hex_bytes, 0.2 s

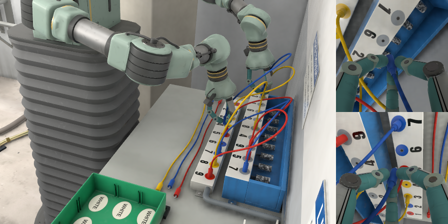R 208 593 951, 27 96 0, -49 14 86, 13, tips 0 -13 146, 13 8 146, -13 7 145. L 355 553 1085, 27 96 -6, 68 -14 72, 12, tips 0 13 146, 13 -8 147, -12 -6 146. Base. Camera 730, 2 52 85, 100 -4 0

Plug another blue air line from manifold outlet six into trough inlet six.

852840945800800800ED78008008008008008008008008008377D69058137EB7F9FFF800800800800800800800800800800800800
